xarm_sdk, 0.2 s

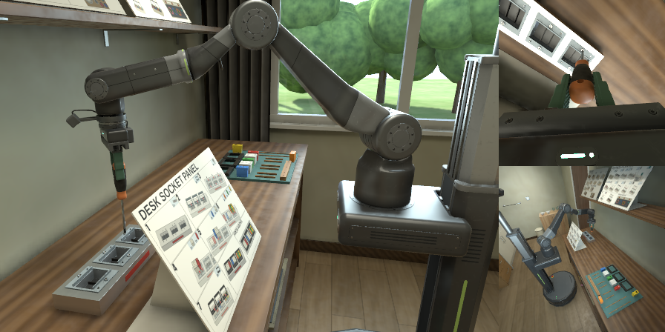R 733 169 221, 0 1 -100, 67 -74 -1, 31. Base. Camera 216 979 541, 20 -93 -32, -98 -21 0
arm.set_servo_cartesian([733.5, 169.4, 220.9, -179.6, -0.1, 41.9])
arm.set_gripper_position(237)
base.move(0.0, 0.0, 0.0)

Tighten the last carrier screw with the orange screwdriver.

arm.set_servo_cartesian([733.5, 169.3, 219.0, -179.9, 0.0, 41.6])
arm.set_gripper_position(166)
base.move(0.0, -0.2, 0.0)
